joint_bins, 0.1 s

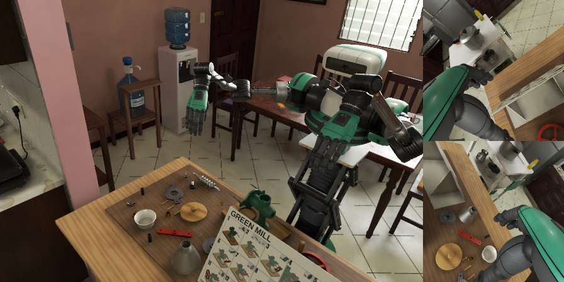R joints 88 43 -47 63 80 -90 -19, 599 -304 454, -1 -1 -100, 81 58 -1, 96, tips 15 -12 123, 21 106 124, 4 106 125, -13 107 122, -28 104 102. L joints 101 27 -50 65 56 -102 26, 598 197 559, -1 0 -100, -100 0 1, 96, tips 15 12 123, 21 -106 124, 4 -106 125, -13 -107 122, -28 -104 102. Torso joints 367. Base. Camera 1325 461 1026, -61 -59 -52, -71 70 4

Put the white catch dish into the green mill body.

128 128 128 129 128 128 128 255 128 128 128 128 128 128 128 128 128 128 128 128 128 128 128 128 128 128 129 128 128 128 255 128 128 128 128 128 128 128 128 128 128 128 128 128 128 128 128 139 133 128
